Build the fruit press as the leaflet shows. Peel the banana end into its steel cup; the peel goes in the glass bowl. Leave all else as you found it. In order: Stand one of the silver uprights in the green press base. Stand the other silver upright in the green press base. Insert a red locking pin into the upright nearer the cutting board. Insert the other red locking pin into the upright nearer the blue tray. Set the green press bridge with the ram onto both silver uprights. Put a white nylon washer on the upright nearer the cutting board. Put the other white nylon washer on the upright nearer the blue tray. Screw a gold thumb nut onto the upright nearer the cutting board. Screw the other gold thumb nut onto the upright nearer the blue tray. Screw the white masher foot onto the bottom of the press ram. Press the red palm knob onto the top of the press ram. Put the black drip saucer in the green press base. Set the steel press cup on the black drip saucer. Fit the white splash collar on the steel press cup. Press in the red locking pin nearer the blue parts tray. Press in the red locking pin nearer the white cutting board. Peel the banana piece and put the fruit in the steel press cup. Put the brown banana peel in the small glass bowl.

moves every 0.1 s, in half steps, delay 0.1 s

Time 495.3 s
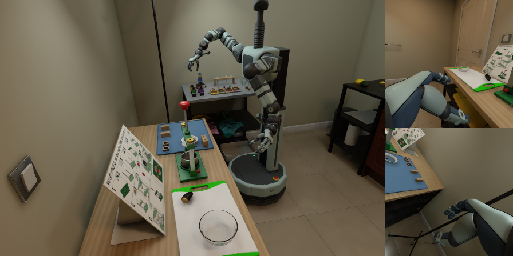C527 R495592690496599489409492459040t512513604i520566605m506566605r492534555e556536763 L560646487423558474486524596067t513500605i520421605m505417605r491466556e572568552

L419494581484512473500t500489500i500510500m500511500
L419494581484512473500t500489500i500511500m500511500
L421496581484512473500t500488500i500511500m500511500
L421496581484512473500t500488500i500511500m500511500
L419496581484510473500t500489500i500511500m500511500
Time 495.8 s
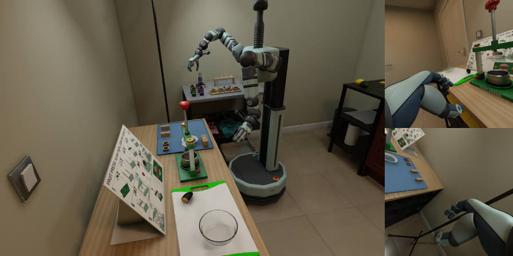C527 R495592690496599489409492459040t512513604i520566605m506566605r492534555e556536763 L541646506434570473502538593037t512484605i520436605m505433605r491466556e571553556

L419496579484510473500t500492500i500505500m500511500e514496488
L419496581484512473500t500497500i500505500m500505500e496514497
L419496581484512471500t500497500i500504500m500505500e476524513
L419496583484512473500t500497499i500503499m500502499
L419496583484512473500t501490497i499506498m500505498r500500498
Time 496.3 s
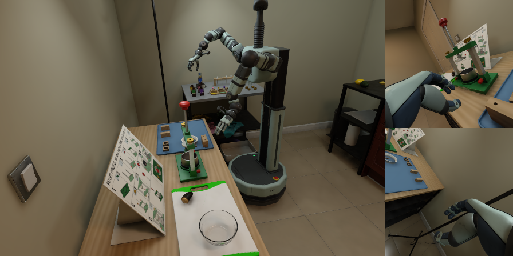C527 R495592690496599489409492459040t512513604i520566605m506566605r492534555e556535763 L520646526450581468522547585019t512476605i520445605m505443605r491466556e569556556

L421500583484512473500t500501500i500501500m500501500r501500500
L421506583484512473500t501494499i500503500m500503500r500500499
L423520581486512476500t501488496i499506499m500506498r500500498
L426532576486510476500t500501500i500499500m500501500r500500501
L435538565487508478500t499507502m500498501
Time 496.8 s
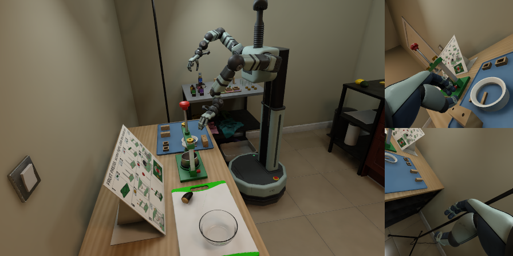C527 R495592691496599489409492459040t512513604i520566605m506566605r492534555e556535763 L497651547468586460544551575007t513468602i519449604m505448604r492466554e554564575

L449536553491508482500i501495501
L473522530
L493508509
hold
hold
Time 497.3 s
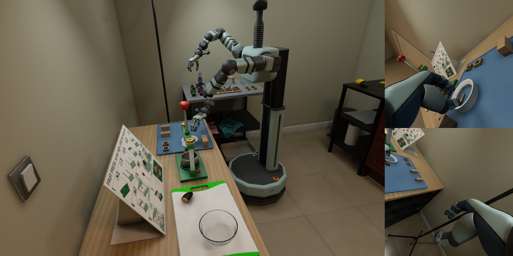C527 R495592691496599489409492459040t512513604i520566605m506566605r492534555e556536763 L492655553472587459548550572017t512476605i520446605m505446605r492466556e550570584

hold
hold
hold
hold
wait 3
L503498496
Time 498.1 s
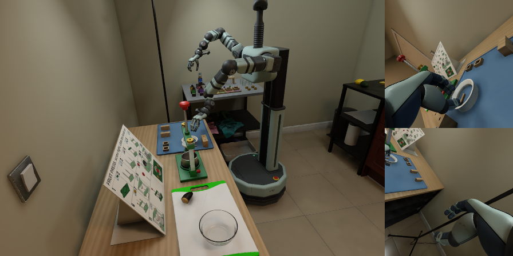C527 R495592691496599489409492459040t512513604i520566605m506566605r492534555e556536763 L492655553472587459548550572017t512476605i520446605m505446605r492466556e550570584

hold
L503498496
hold
hold
L504520499
L505540497498500500500
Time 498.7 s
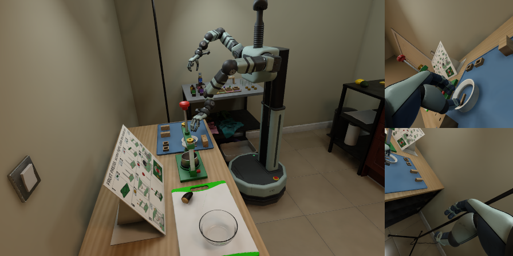C527 R495592691496599489409492459040t512513604i520566605m506566605r492534555e556536763 L492656552472587459548550572017t512476605i520446605m505446605r492466556e550571584

L501544494
L498532490
L498524490
L497518491
L499510496500502500500
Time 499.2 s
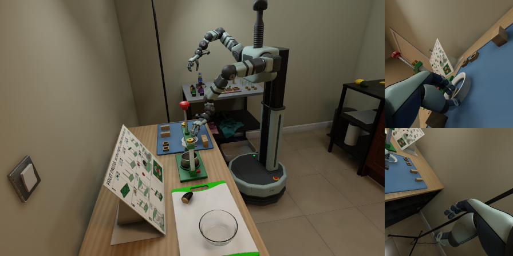C527 R494592690496599489409492459040t512513604i520566605m506566605r492534555e556536763 L491665550472586458548551571017t512476605i520446605m505446605r492466556e549579585

hold
hold
Lt500497500i500501500m500501500
Lt500494500i500504500m500505500
Lt500494500
Lt500494500i500504500m500505500
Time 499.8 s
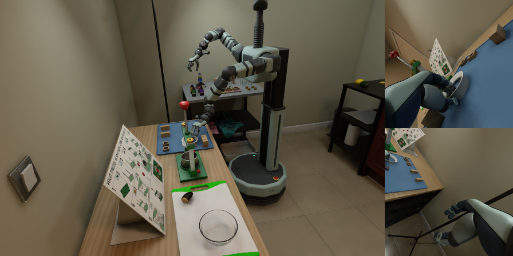C527 R494592691496599489409492459040t512513604i520566605m506566605r492534555e556536763 L491666550472586458549551571009t512471605i520449605m505449605r492466556e549580585

Lt500495500i500504500m500505500
Lt500495500i500504500m500505500
Lt500500499i500505500m500500499
Lt500498499i500502500m500502499
Lt501490497i499502499m500504498r500500499
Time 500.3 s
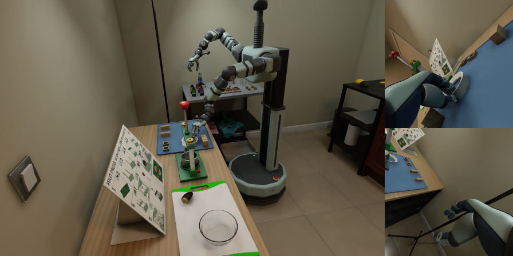C527 R495592691496599489409492459040t512513604i520566605m506566605r492534555e556536763 L491666550472586458549551571004t512469605i520453606m505452605r492466556e549580585

Lt502483495i498504498m500507498r500500497
Lt502482494i498506498m499508497
Li499507497
Li499508497m499509496r500500498
Lr500500498
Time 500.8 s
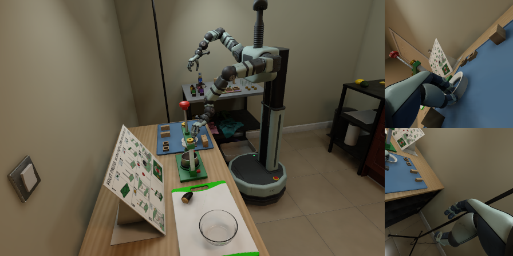C527 R495592691496599489409492459040t512513604i520566605m506566605r492534555e556536763 L491666550472586458549551571001t512466605i520452605m505452606r492466552e549580585

Lr500500498
L502496498t502483493m500509495r500500498
L502486498r500500498
L502472498i498508497r500500498
L502460498m499509496r500499498
L507454497
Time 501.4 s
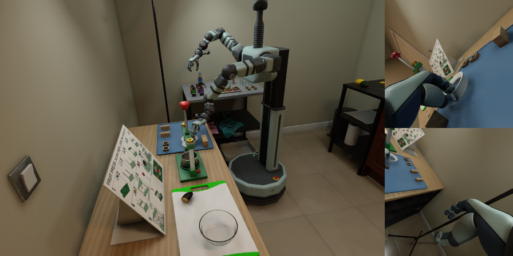C527 R494592690496599489409492459040t512513604i520566605m506566605r492534555e556536763 L491661550472586458549551571001t513466605i519452605m506452605r492466549e550575584

L523448481500502500500
L541446460500506500500
L556454436500510500500r500499499
L563464417502512500500
L563472406502514498500
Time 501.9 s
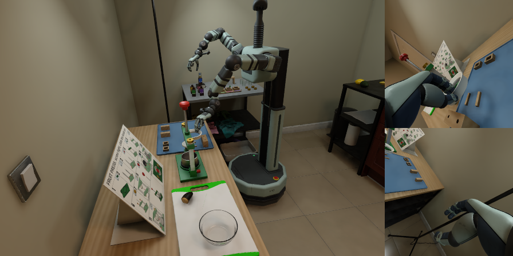C527 R495592690496599489409492459040t512513604i520566605m506566605r492534555e556536763 L502648536469587461554550568001t513466605i519452605m506452606r492464547e557559572

L557474404500514498500
L548476400500514500500
L538478397500514500500
L532478394500514500500
L526480393502514500500
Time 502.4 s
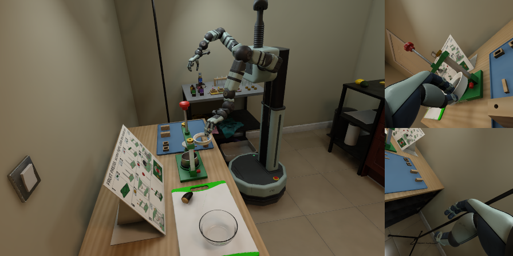C527 R495592690496599489409492459040t512513604i520566605m506566605r492534555e556536763 L513644512466587464562549561001t513466605i519452605m506452606r492464547e567549563

L518484396502514502500
L509494404500512502500
L494516434500508500500
L484534471
L487526494
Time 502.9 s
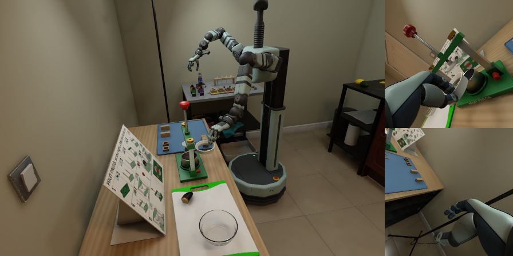C527 R495592690496599489409492459040t512513604i520566605m506566605r492534555e556536763 L514646491463587468567549556001t513466605i519452605m506452606r492464547e569559556

L494508501
L502498502
Lt501483493
hold
hold
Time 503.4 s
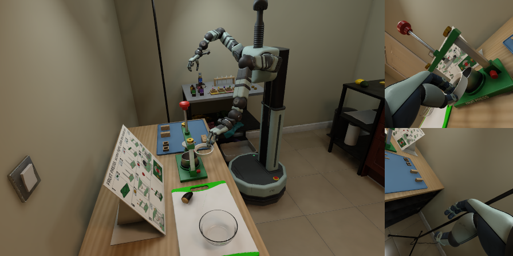C527 R495592690496599489409492459040t512513604i520566605m506566605r492534555e556536763 L513647491463587468566549556001t512466605i519452605m506452606r492464547e569561556

hold
hold
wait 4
L499498504
hold
L499496504
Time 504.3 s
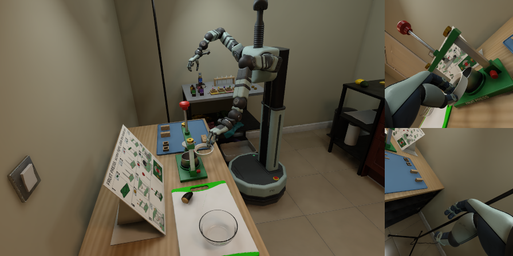C527 R495592690496599489409492459040t512513604i520566605m506566605r492534555e556536763 L512647492463587468566549556001t512466605i519452605m506452606r492464547e569561556

hold
L502498502
L500500502500500502500
L482502501495500507500
L464506501490500511500
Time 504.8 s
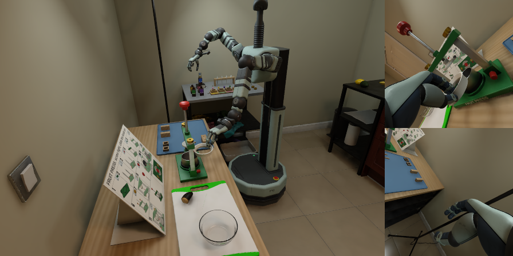C527 R495592690496599489409492459040t512513604i520566605m506566605r492534555e556536763 L512647492462587467566550556001t512466605i519452605m506452606r492464547e568562556

L454506499488500512500t500484493i500508497m499510495
L454506499490500511500
L460502498
L466500497498500502500
L468500497
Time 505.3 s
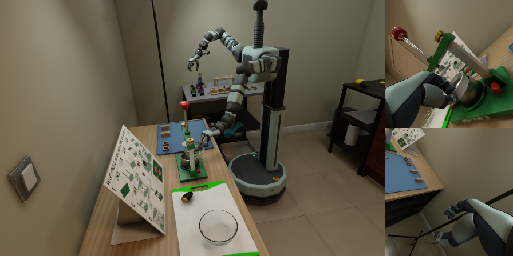C527 R494592690496599489409492459040t512513604i520566605m506566605r492534555e556536763 L500649491456581461562559552001t512466605i521453605m506452606r492464547e566571557

L472500498
L482500499
hold
hold
hold
